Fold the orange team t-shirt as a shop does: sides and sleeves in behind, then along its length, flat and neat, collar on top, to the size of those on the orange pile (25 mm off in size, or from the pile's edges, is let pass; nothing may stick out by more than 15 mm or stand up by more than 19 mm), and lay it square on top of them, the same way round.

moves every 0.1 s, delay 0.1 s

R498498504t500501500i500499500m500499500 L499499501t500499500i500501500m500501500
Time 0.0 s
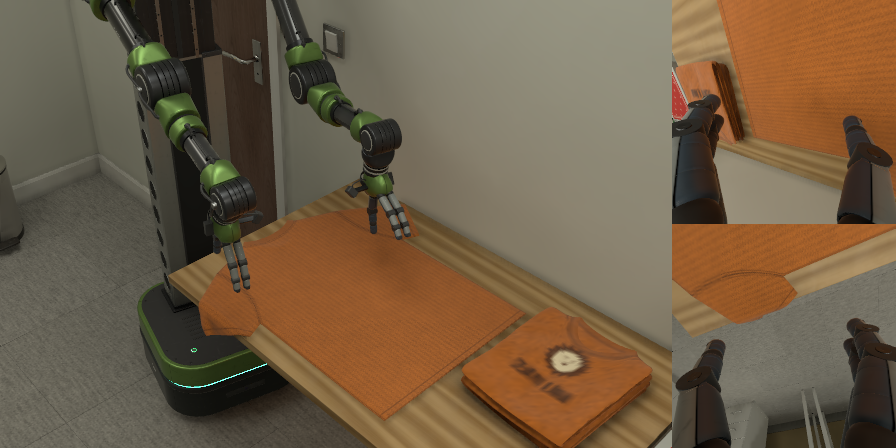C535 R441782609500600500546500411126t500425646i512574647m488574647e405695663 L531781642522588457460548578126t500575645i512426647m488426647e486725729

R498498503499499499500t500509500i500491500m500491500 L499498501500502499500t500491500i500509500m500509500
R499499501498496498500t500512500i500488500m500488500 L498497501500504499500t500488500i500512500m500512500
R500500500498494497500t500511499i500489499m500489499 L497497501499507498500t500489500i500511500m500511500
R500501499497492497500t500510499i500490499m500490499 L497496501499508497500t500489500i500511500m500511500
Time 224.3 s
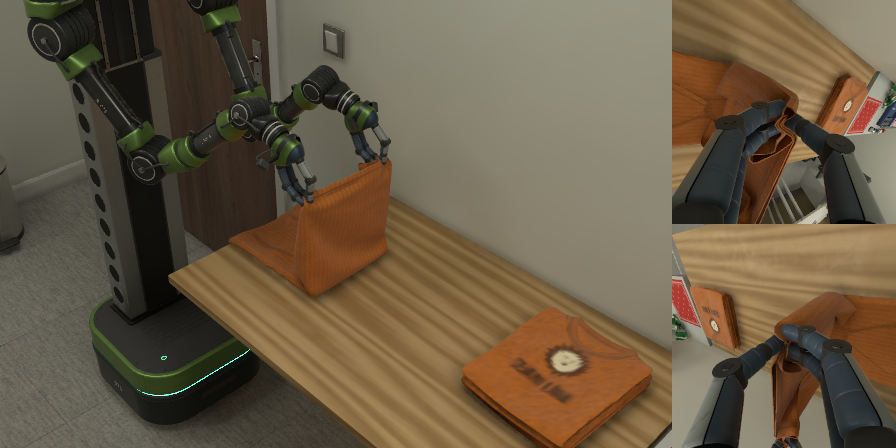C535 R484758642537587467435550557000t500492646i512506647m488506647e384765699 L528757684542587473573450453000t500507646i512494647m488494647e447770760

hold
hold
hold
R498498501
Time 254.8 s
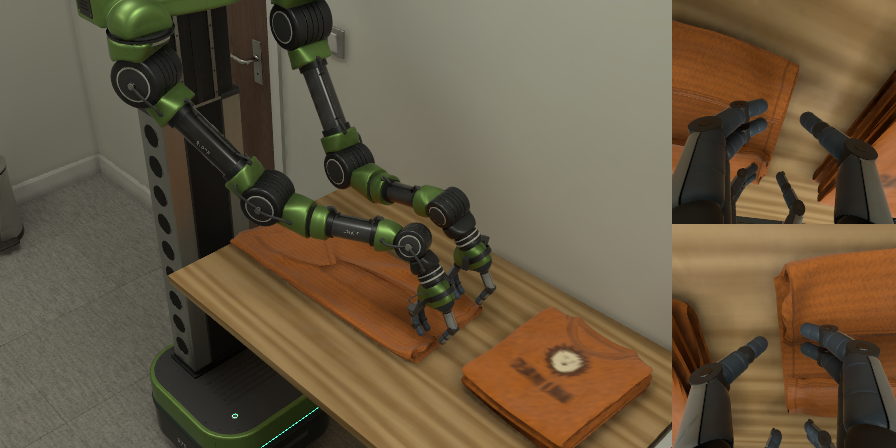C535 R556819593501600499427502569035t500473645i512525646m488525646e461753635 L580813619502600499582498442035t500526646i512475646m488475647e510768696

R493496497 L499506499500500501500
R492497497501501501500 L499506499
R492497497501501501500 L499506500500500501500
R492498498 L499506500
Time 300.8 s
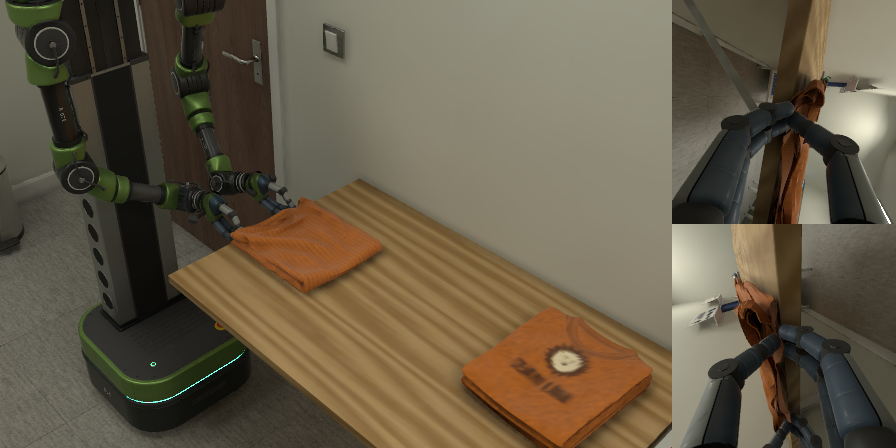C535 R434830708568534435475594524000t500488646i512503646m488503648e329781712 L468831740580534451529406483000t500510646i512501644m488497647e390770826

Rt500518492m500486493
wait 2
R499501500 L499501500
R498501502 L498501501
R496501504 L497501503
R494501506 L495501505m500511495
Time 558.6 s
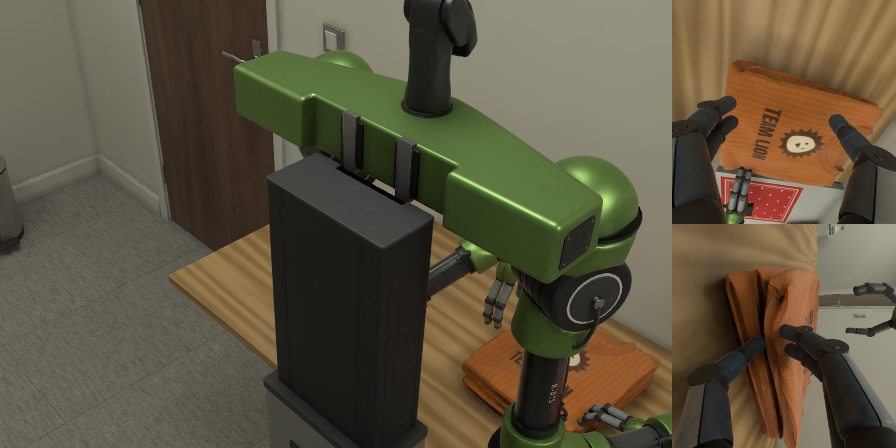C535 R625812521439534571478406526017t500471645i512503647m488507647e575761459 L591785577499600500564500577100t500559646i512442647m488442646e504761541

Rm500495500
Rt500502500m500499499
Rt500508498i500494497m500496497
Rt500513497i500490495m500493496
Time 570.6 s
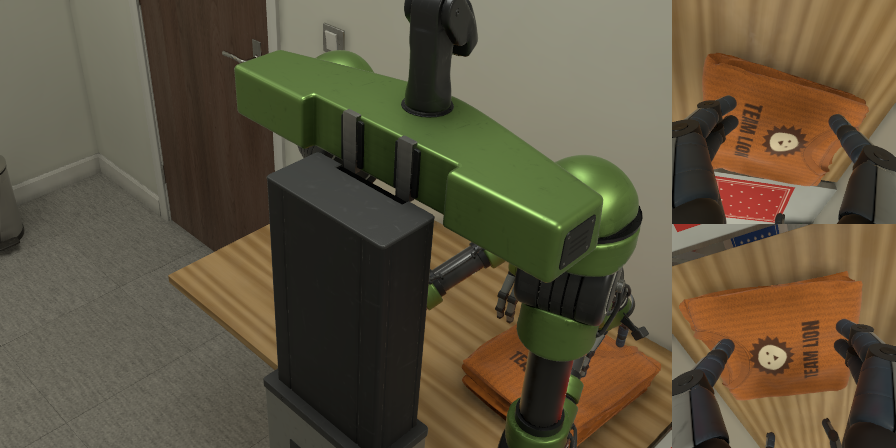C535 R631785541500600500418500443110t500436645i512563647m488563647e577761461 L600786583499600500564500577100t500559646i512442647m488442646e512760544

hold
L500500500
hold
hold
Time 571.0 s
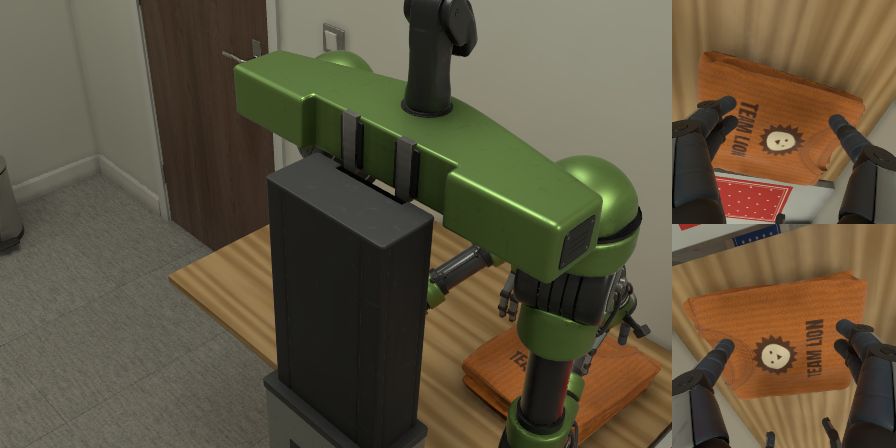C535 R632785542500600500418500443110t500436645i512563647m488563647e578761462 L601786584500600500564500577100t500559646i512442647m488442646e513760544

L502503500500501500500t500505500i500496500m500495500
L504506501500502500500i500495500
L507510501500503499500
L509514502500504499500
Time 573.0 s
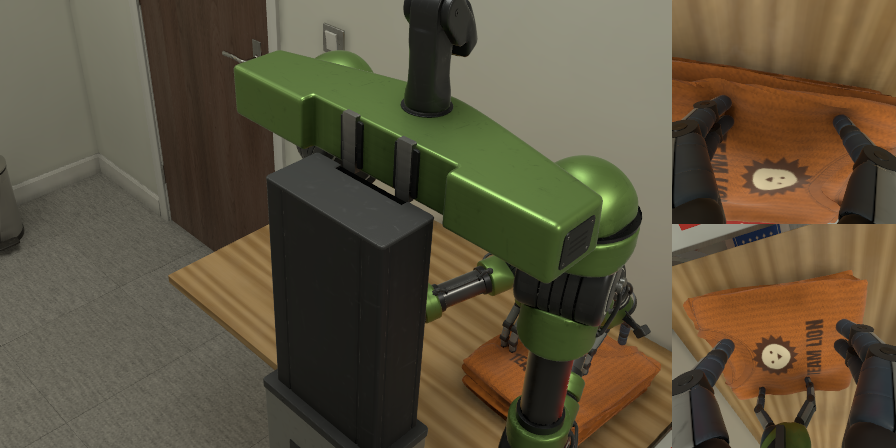C535 R632785542500600500418500443110t500436645i512563647m488563647e578761462 L607811586500600500574500567110t500564646i512437647m488437646e513760544

L495501504
L495501504
hold
hold
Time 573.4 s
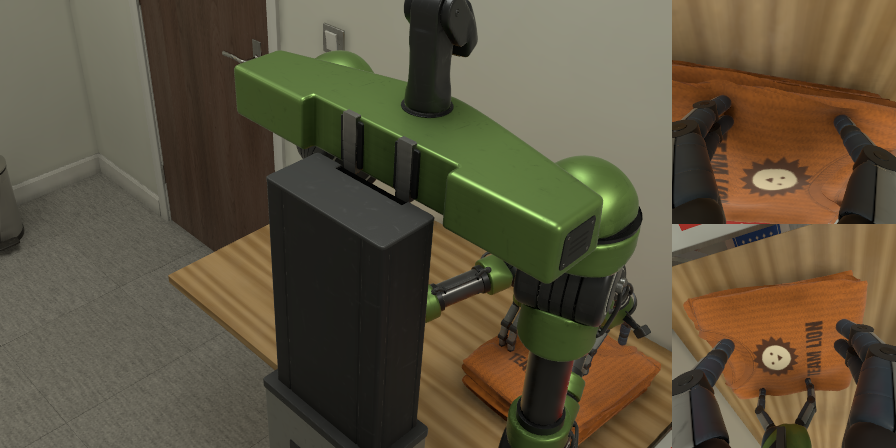C535 R632785542500600500418500443110t500436645i512563647m488563647e578761462 L606811587500600500574500568111t500565646i512437647m488437646e512760544

L497501501
Lt500500499
Li500501500
hold
Lt500499500m500500501
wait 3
Lt500499501
hold
hold
Lm500500499
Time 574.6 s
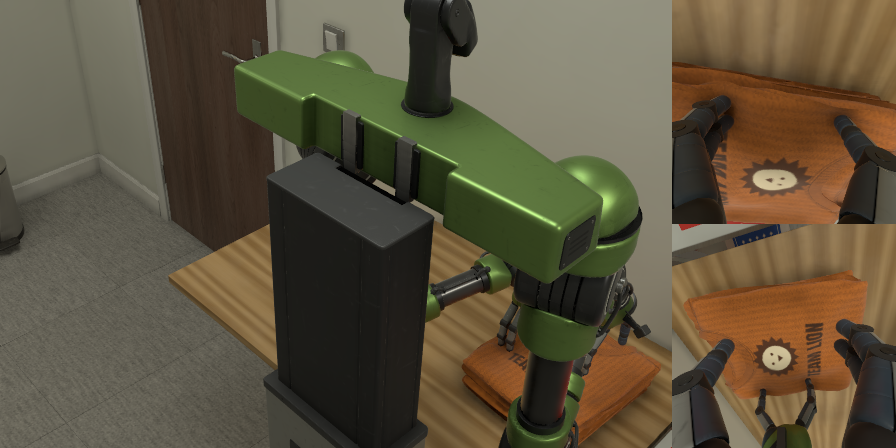C535 R632785542500600500418500443110t500436645i512563647m488563647e578761462 L606811587500600499574500568111t500564645i512437646m488437647e512760544

Li500502500
Lt500499500
hold
Li500501501
hold
Rt500502500i500499500m500498500 Lt500499501
R501501501t500511500i500491500m500490500
R504502502t500512500i500489500m500488500 Lm500501501
R507503504t500512500i500489500m500488500
R510504506t500512500i500489500m500488500 Lt500498500
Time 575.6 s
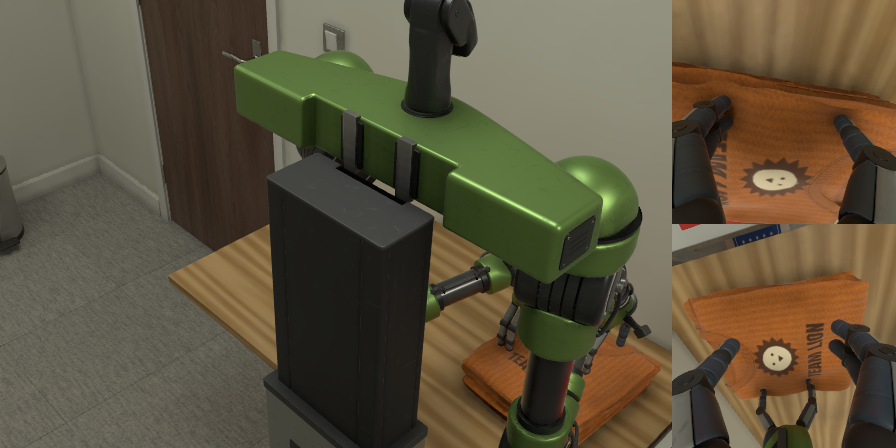C535 R632785542500600500418500443098t500442645i512558647m488557647e578761463 L605811587500600500574500568111t500564646i512437647m488437646e512760544

R512505507t500512500i500489500m500488500
R514507508t500512500i500489500m500488500
R515507509t500512500i500489500m500488500 Lt500499500i500502500
R516508510t500512500i500488500m500488500
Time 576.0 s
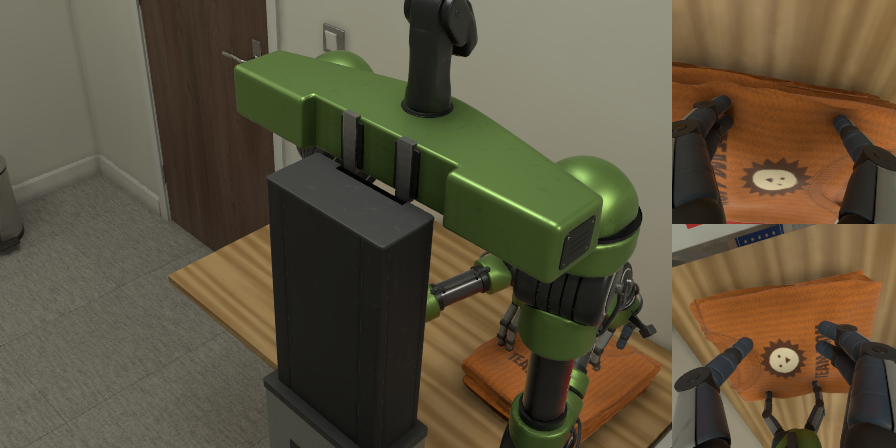C535 R637787545500600500418500443065t500459645i512542647m488540647e580761465 L605811587500600500574500568110t500564646i512437647m488437647e512760544

R517508510t500512500i500488500m500488500
R518509510t500505500i500487500m500490500
R518509511t500505500i500494500m500495500 Li500502501
R518509511t500501500m500499500
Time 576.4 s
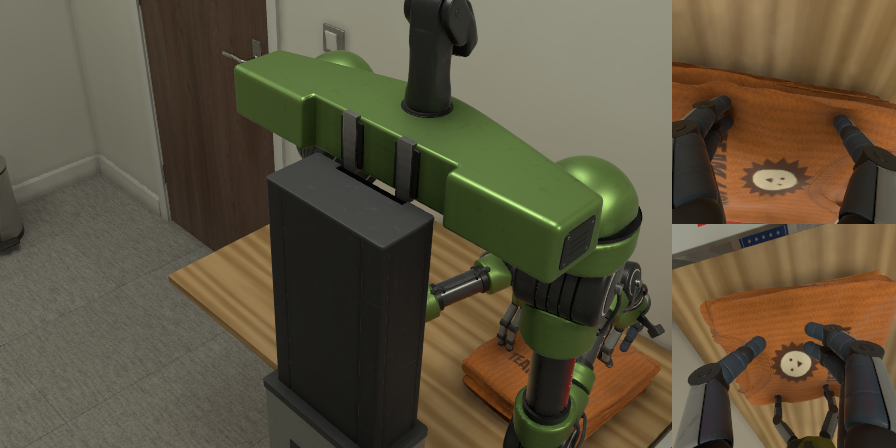C535 R641789547500600500418500443040t500472646i512530647m488528647e583760469 L605811587500600500574500568110t500564646i512437646m488437647e512760544

R519509511t500505499i500497499m500497499
R519508511t500501500i500498500m500499500
R519509511t500505499i500495499m500496499
R518508511t500501500i500499500m500499500 Lt500499500
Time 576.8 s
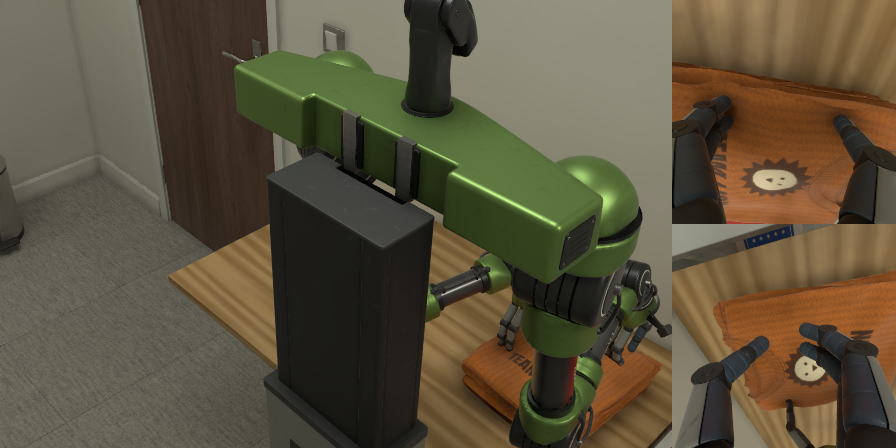C535 R649793551499600500418500443031t500476645i512524647m488524646e586759473 L605811587500600500574500568110t500564646i512437647m488437647e512760544

R517508510 Lt500499500m500501500
R516507510 Lt500499500
R514507509t500499500 Lt500500501
R513506508
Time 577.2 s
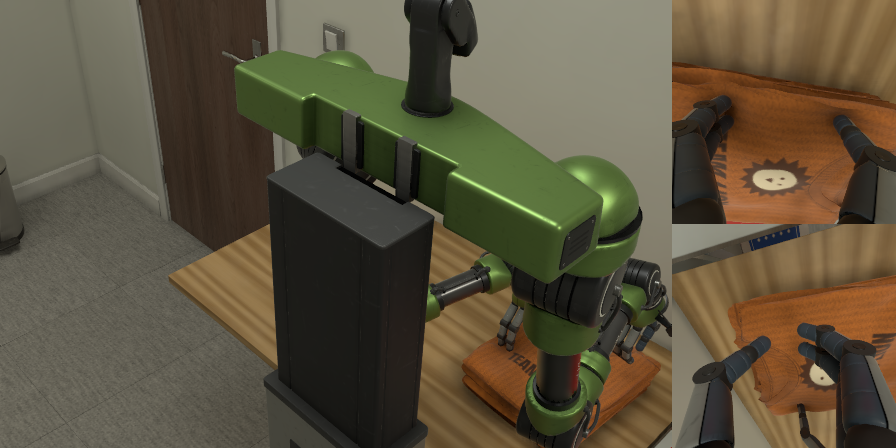C535 R654795554500600500418500443028t500477645i512522647m488522646e590758477 L605811587500600500574500568110t500564645i512437647m488437647e512760544

R512506507
R511505506 Lt500499500
R508506504
R504508502 Lm500502500
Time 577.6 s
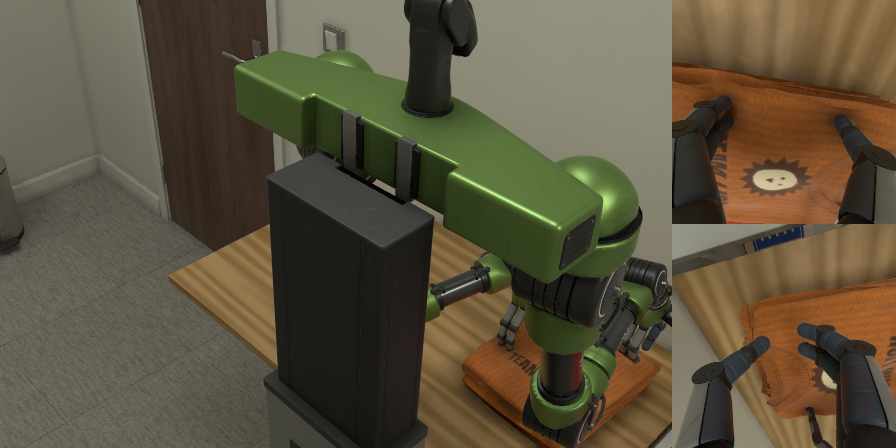C535 R659798557500600500418500443029t500476645i512523647m488522646e592757480 L605811587500600500574500568110t500564646i512437647m488437647e512760544

R501511501 Lt500496501i500504501m500505501
R499513500 Lt500494501i500506501m500506501
R499516500 Lt500495501i500505501m500505501
R499518500 Lt500498500i500503500m500503500
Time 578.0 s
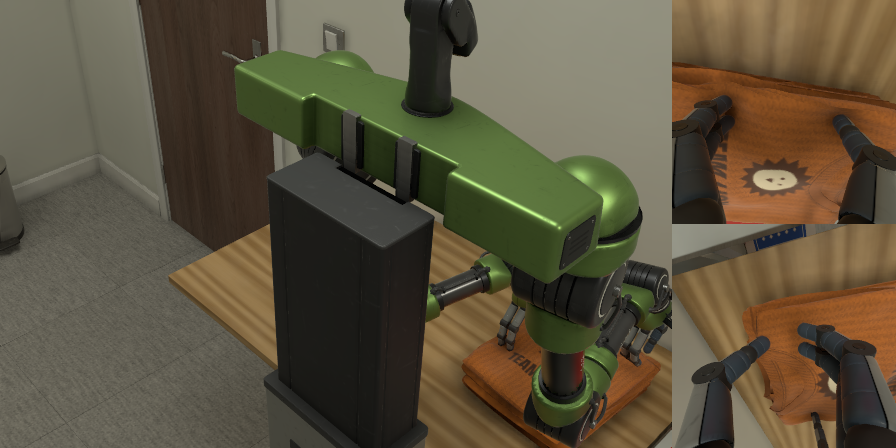C535 R660801558500600500418500443029t500476645i512523647m488522646e593757480 L605811587500600500574500568107t500562646i512438647m488439647e512760544

R499519500
R499518499
R499516499
R499514499 Lt500499500
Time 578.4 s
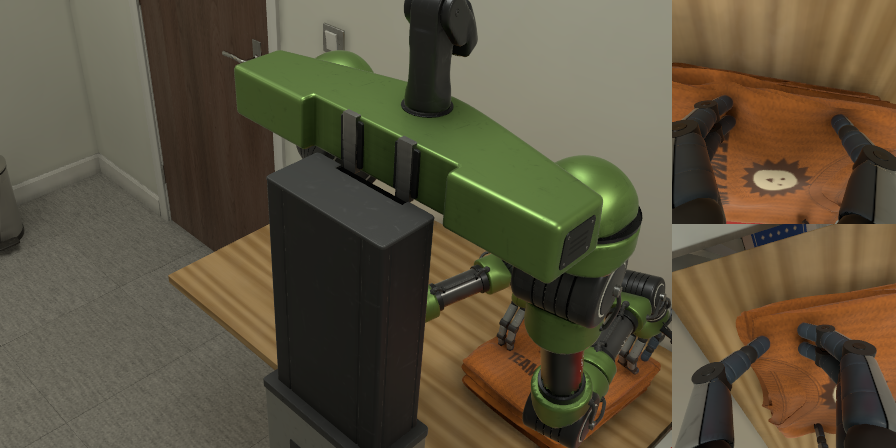C535 R660807558500600500418500443029t500476645i512523647m488522646e592757480 L605811587500600500574500568106t500562646i512439647m488439646e512760544

R499510500 Lt500500499
Li500502500
R500502501
R501502501t500500501m500501501 Li500503500
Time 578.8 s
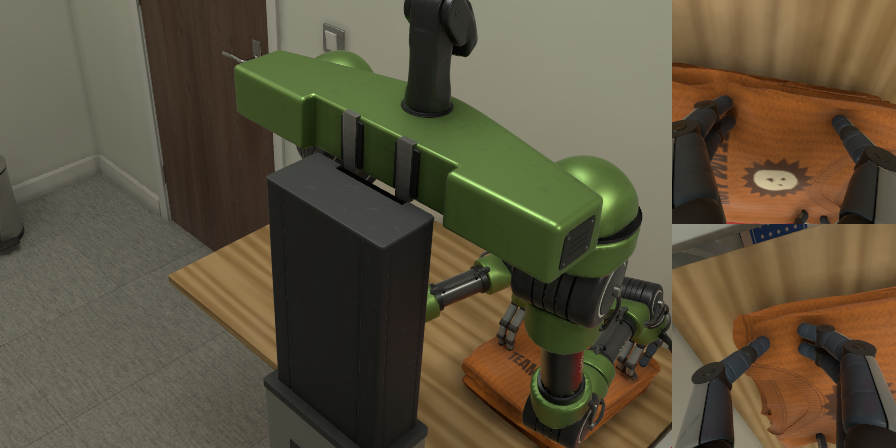C535 R660811558500600500418500443029t500476645i512523646m488522646e592757480 L605811587500600500574500568106t500562645i512439646m488439646e512760544

R502502502 Lt500498501
R503501502t500499501
R503501503
R504501503 Lm500503500
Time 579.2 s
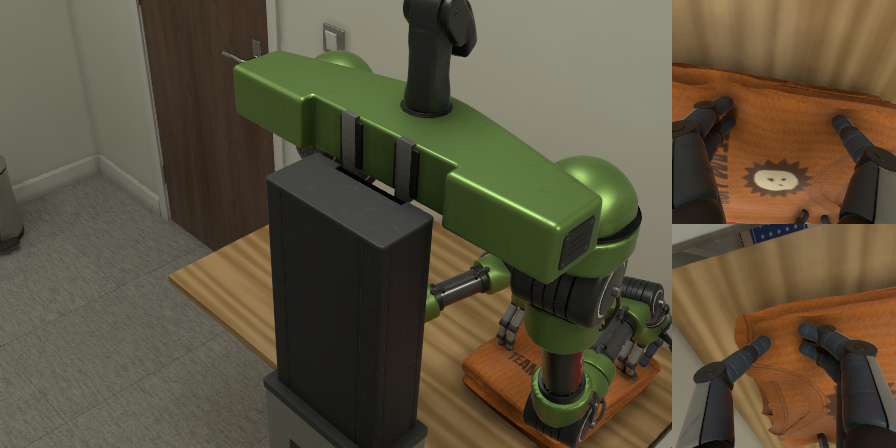C535 R661811558500600500418500443030t500477646i512524647m488524647e593757480 L605811587500600500574500568106t500562645i512439646m488439646e512760544

R503502503
Rt500498500m500498499
Rm500497499
Rt500497500i500498500
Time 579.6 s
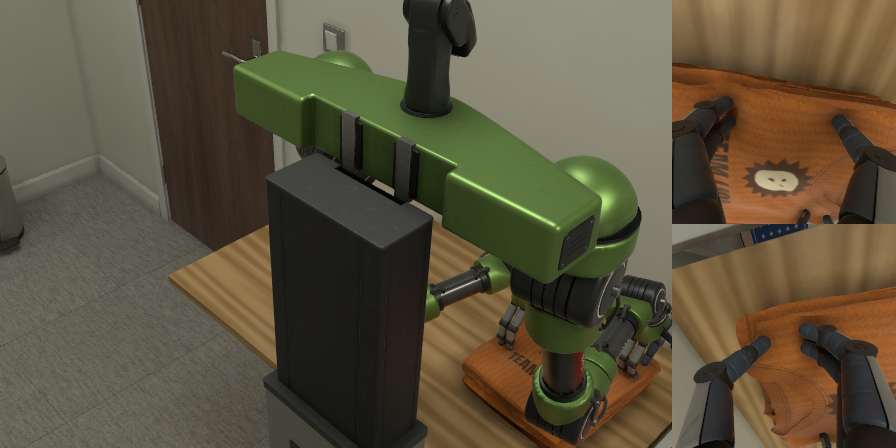C535 R661811559499600500418500443030t500477645i512524647m488525647e594757481 L605811587500600500574500568105t500562645i512439646m488440646e512760544

Rm500496500
Rt500497501
hold
Ri500498500m500496500
Ri500498500
Ri500498500
Rt500497501i500498500
hold
Rm500497499
hold
Rm500497499
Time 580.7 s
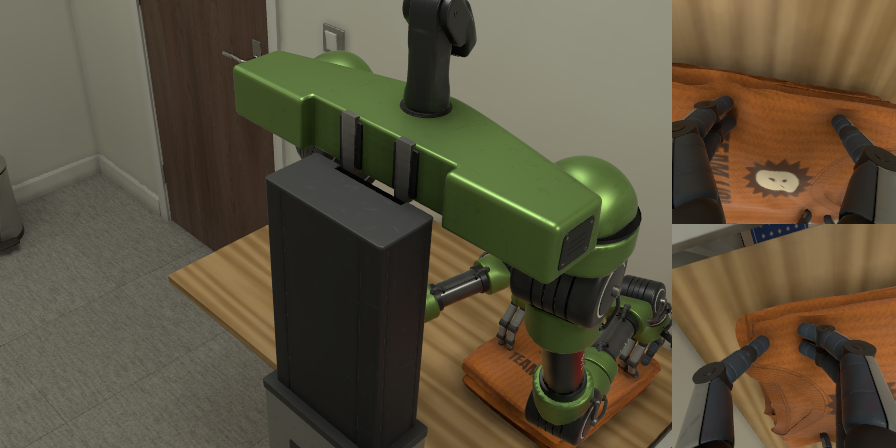C535 R661811559499600500418500443030t500476646i512523647m488523647e594757481 L605811587500600500574500568105t500562645i512439646m488440646e512760544

Rt500498500
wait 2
R501501501
R502501501m500498500
R503501501m500499500
R504501501
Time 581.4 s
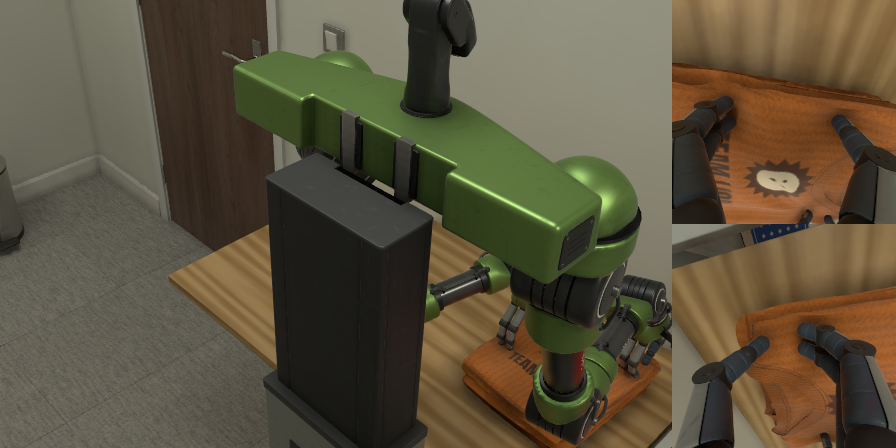C535 R662811559500600500418500443030t500476645i512523647m488522646e594757482 L605811587500600500574500568105t500562645i512439646m488440646e512760544

R504501501
R504501501
hold
hold
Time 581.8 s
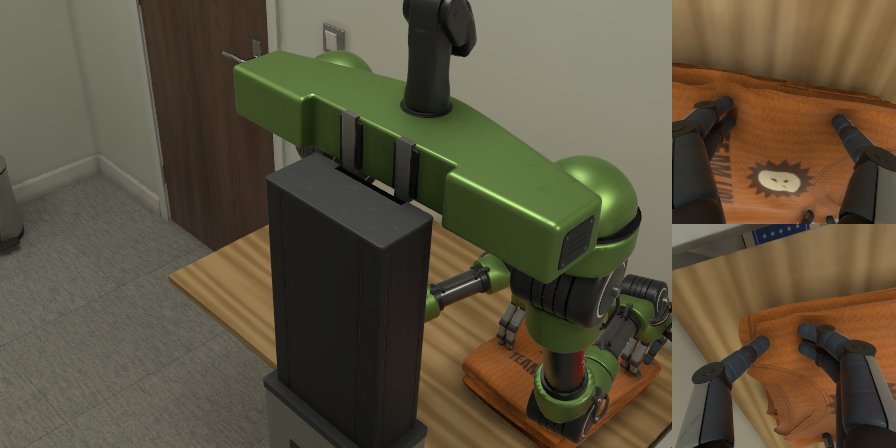C535 R663811560499600500418500443030t500476645i512523647m488523647e595756482 L605811587500600500574500568105t500562645i512439646m488440646e512760544

hold
Rt500498501
hold
R501496500 L499495500
R501488500 L499488500
R501481500 L500481500
R499477500t500499500m500499500 L500477500
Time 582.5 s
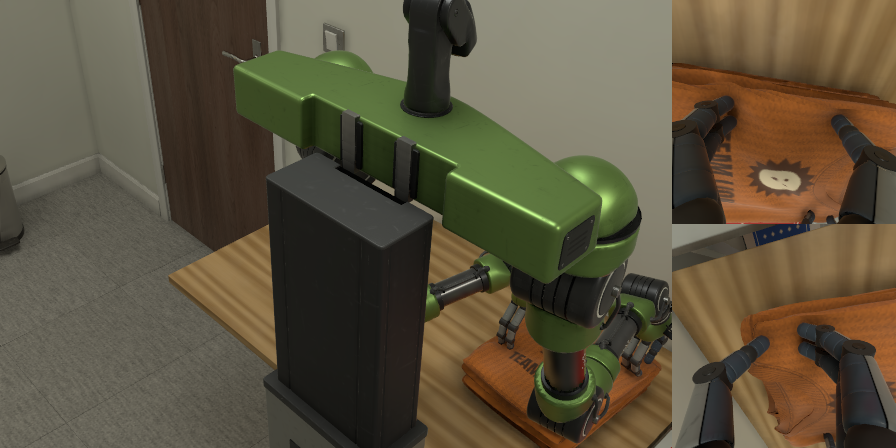C535 R663810560500600500418500443030t500475646i512522647m488522647e595756482 L605810587500600500574500568104t500561646i512440646m488441646e512760544

R494480496t500501499i500501500m500501500 L499479499t500501500i500498501m500498501
R489485491 L498484499t500503499i500496500m500495500
R484491487 L498488499500499500500t500503500
R481493484t500501500 L498490500
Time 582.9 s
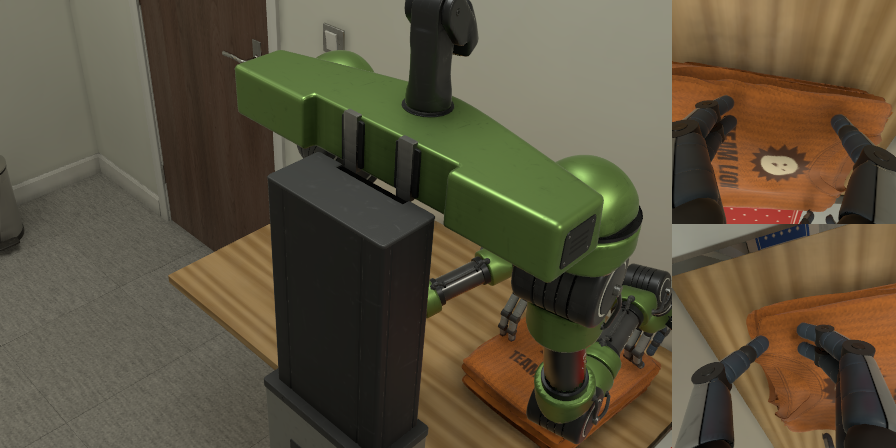C535 R662803559500600501418500443030t500475645i512522647m488522647e594757481 L605803587500600500574500568106t500562646i512439647m488440647e512760544

R478494482 L498490500500498500500m500499500
R475494480 L498490500
R473494478 L497489500500498500500
R471494477 L497488499
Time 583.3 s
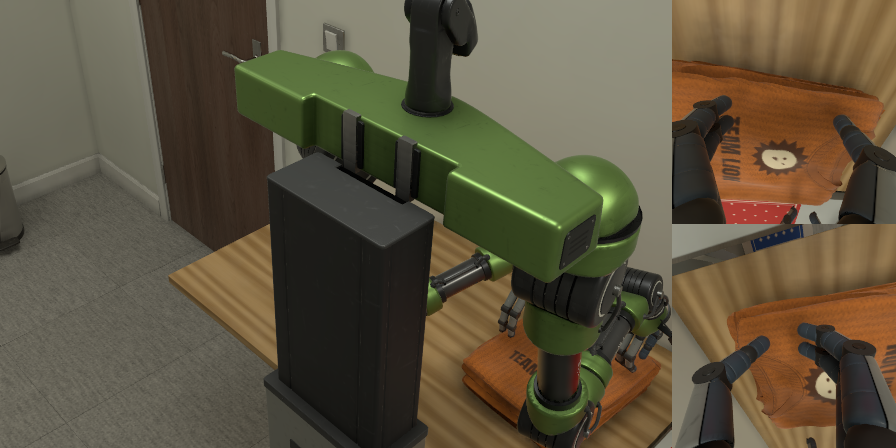C535 R657802555500600501418500443030t500476645i512523647m488523647e589759476 L605801588500600500573500569110t500564646i512438646m488437646e513760544

R469495475 L497487499501498500500
R466497474 L497487499501498500500
R465498473 L497487499500498500500
R463499471 L497486499500498500500
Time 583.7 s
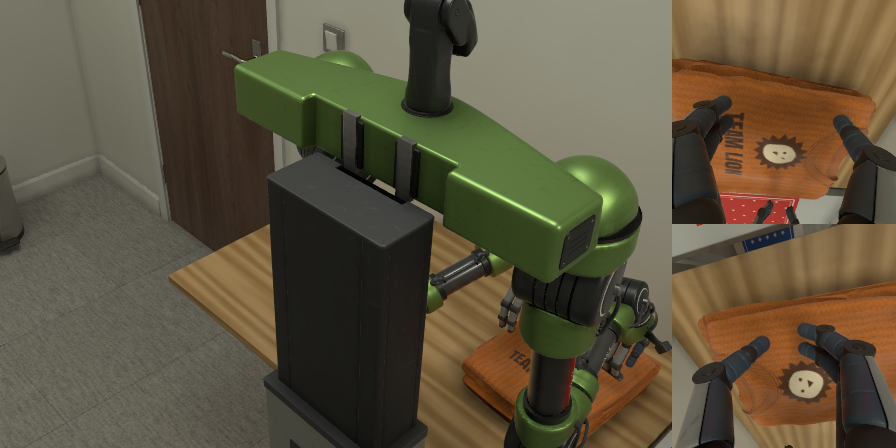C535 R646800546500600501418501443030t500476645i512523647m488523647e582761467 L604796588500600500571499570110t500564646i512438646m488437646e513760545

R461499470 L496486499500498500500
R458500469 L496486499500497500500
R458501469 L496487498
R459502470 L496487498500497500500
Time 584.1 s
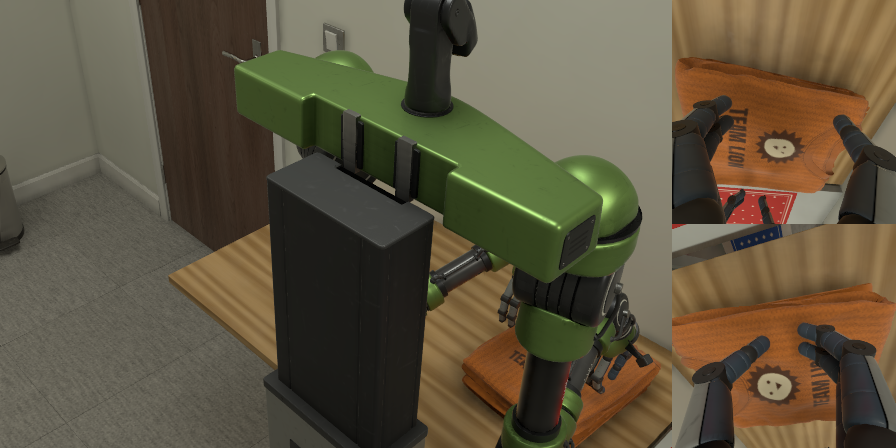C535 R634800537500600501418500443030t500476645i512523647m488523647e574761455 L603792587500600500569500572110t500564646i512438646m488437646e513760545

R463503473 L496488498500497501500
R468503476 L497488498500497501500
R475504481 L497489498500497500500
R480506485 L497490498500497500500
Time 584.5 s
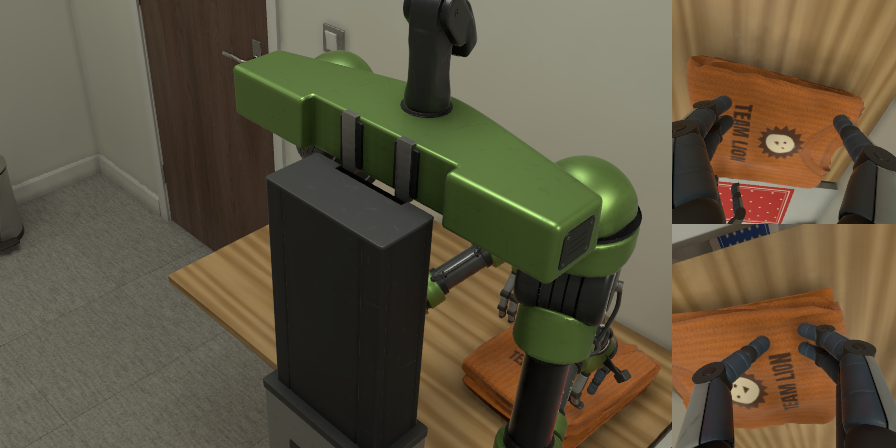C535 R621801528500600501418501443030t500476645i512523647m488523647e567759443 L602788587500600500567500574110t500564646i512438646m488437646e514760545

R486512489 L497491498
R489519492 L497491498500498500500
R492524494 L497492498500498500500
R495525496 L497493498
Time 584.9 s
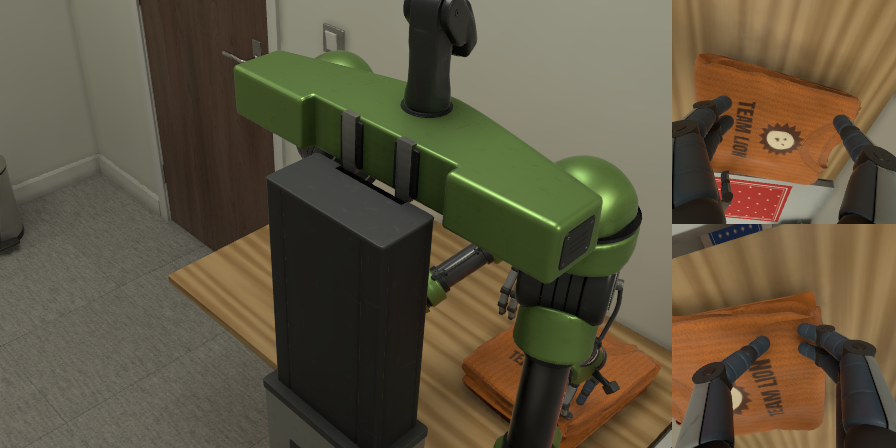C535 R616804525500600500418500443030t500476645i512523647m488523647e565758436 L601785586500600500565500576110t500564646i512438646m488437646e514760545

R497519498 L497495498
R498512498 L498497499500499500500
R498505499
hold
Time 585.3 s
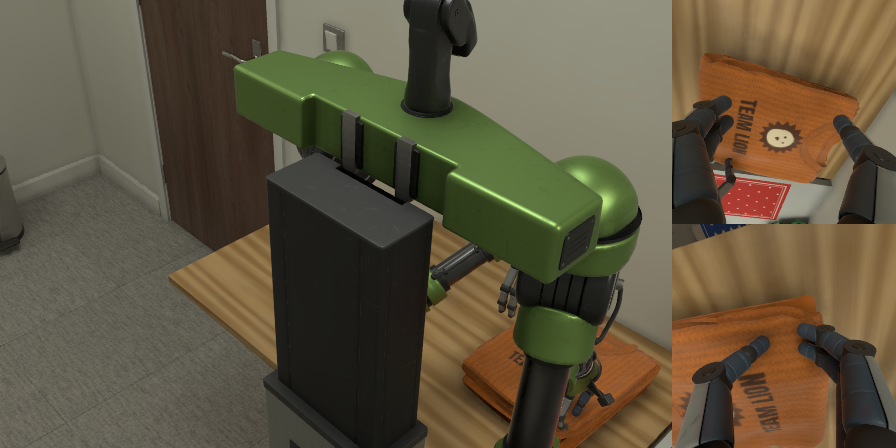C535 R615810524500600500418500443029t500476645i512522646m488522646e565757435 L601784586500600500564500577110t500564646i512438646m488437646e514760545

hold
Ri500502501m500501501
hold
R499496499
R499487499i500502501m500502500
